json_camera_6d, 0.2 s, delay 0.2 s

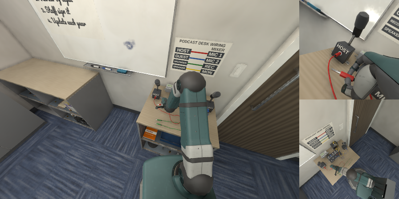R 112 53 949, -18 46 87, 15 -86 49, 2, tips 17 34 106, 18 57 108, 7 45 62. Base. Camera 790, 0 -68 -74
{"arm": {"position": [0.112, 0.053, 0.949], "rotation": [-0.972, -0.219, -0.080, 0.153, -0.860, 0.487], "gripper": 0.002, "thumb": [0.017, 0.034, 0.106], "index": [0.018, 0.057, 0.108], "middle": [0.007, 0.045, 0.062]}, "base": [0.000, 0.000, 0.000]}

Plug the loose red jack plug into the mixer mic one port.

{"arm": {"position": [0.142, 0.017, 0.959], "rotation": [-0.997, 0.071, -0.007, -0.067, -0.904, 0.423], "gripper": 0.000, "thumb": [0.019, 0.041, 0.104], "index": [0.020, 0.050, 0.105], "middle": [0.006, 0.045, 0.062]}, "base": [0.000, 0.000, 0.000]}
